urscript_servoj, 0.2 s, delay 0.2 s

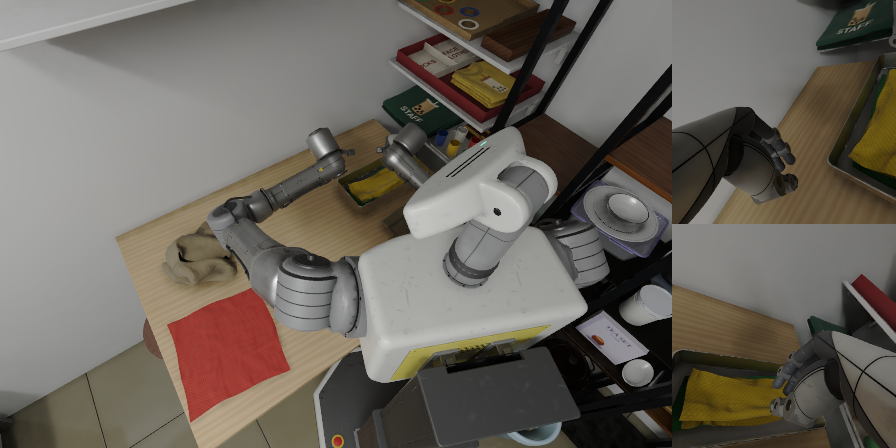R joints 34 13 -30 97 3 -91 46, 694 -117 175, 0 1 -100, 99 -11 0, 12, tips 16 36 135, 25 64 135, 6 64 135, -11 65 131. L joints 50 36 -58 99 29 -74 62, 712 106 176, 0 0 -100, -99 12 0, 12, tips 16 -37 134, 25 -65 136, 6 -65 135, -12 -65 132. Torso joints 841. Base. Camera -143 238 1087, 55 -11 -83, -17 -98 2
servoj([0.5997, 0.2185, -0.5259, 1.6912, 0.0515, -1.5929, 0.7989]) # right
rq_move(226) # right
set_thumb([0.016, 0.036, 0.135]) # right
set_index([0.025, 0.064, 0.135]) # right
set_middle([0.006, 0.064, 0.135]) # right
set_ring([-0.011, 0.065, 0.131]) # right
servoj([0.8691, 0.6269, -1.0157, 1.7233, 0.4985, -1.2857, 1.0737]) # left
rq_move(226) # left
set_thumb([0.016, -0.037, 0.134]) # left
set_index([0.025, -0.065, 0.136]) # left
set_middle([0.006, -0.065, 0.135]) # left
set_ring([-0.012, -0.065, 0.132]) # left
set_torso([0.841])
set_base([0.000, 0.000, 0.0000])

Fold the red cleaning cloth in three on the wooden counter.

servoj([0.5992, 0.2184, -0.5267, 1.6928, 0.0499, -1.5939, 0.7994]) # right
rq_move(225) # right
set_index([0.025, 0.064, 0.136]) # right
servoj([0.8680, 0.6279, -1.0152, 1.7254, 0.4975, -1.2851, 1.0745]) # left
set_index([0.025, -0.064, 0.136]) # left
set_middle([0.007, -0.065, 0.135]) # left
set_base([-0.062, 0.034, 0.0574])
